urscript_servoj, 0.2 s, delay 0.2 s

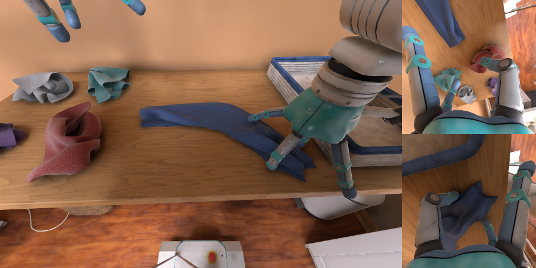R joints 59 48 -80 126 64 -83 -33, 309 -164 12, 1 0 -100, -57 82 0, 66, tips 0 -34 123, 94 0 111, 0 45 123, -96 0 108. L joints 78 55 -64 118 -87 93 -80, 384 174 192, 0 -1 -100, -94 -35 0, 55, tips 0 34 123, 95 0 110, 0 -34 123, -94 0 110. Torso joints 512. Base. Head 0 48. Camera 155 0 234, 67 0 -74, 0 -100 0
servoj([1.0380, 0.8342, -1.3920, 2.2002, 1.1151, -1.4459, -0.5839]) # right
rq_move(122) # right
set_thumb([0.000, -0.034, 0.123]) # right
set_index([0.094, 0.000, 0.111]) # right
set_middle([0.000, 0.045, 0.123]) # right
set_ring([-0.096, 0.000, 0.108]) # right
servoj([1.3646, 0.9603, -1.1149, 2.0672, -1.5098, 1.6285, -1.3996]) # left
rq_move(145) # left
set_thumb([0.000, 0.034, 0.123]) # left
set_index([0.095, 0.000, 0.110]) # left
set_middle([0.000, -0.034, 0.123]) # left
set_ring([-0.094, 0.000, 0.110]) # left
set_torso([0.512])
set_base([0.000, 0.000, 0.0000])
set_head([0.0005, 0.8382])

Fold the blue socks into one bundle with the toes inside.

servoj([1.0353, 0.8315, -1.3969, 2.1957, 1.1097, -1.4442, -0.5841]) # right
rq_move(141) # right
set_thumb([0.000, -0.024, 0.123]) # right
set_index([0.097, 0.000, 0.108]) # right
set_middle([0.000, 0.044, 0.123]) # right
set_ring([-0.095, 0.000, 0.109]) # right
servoj([1.3650, 0.9596, -1.1150, 2.0653, -1.5095, 1.6288, -1.4007]) # left
set_thumb([0.000, 0.035, 0.123]) # left
set_index([0.097, 0.000, 0.108]) # left
set_ring([-0.096, 0.000, 0.108]) # left
set_base([0.000, 0.000, -0.0004])
set_head([0.0023, 0.8378])
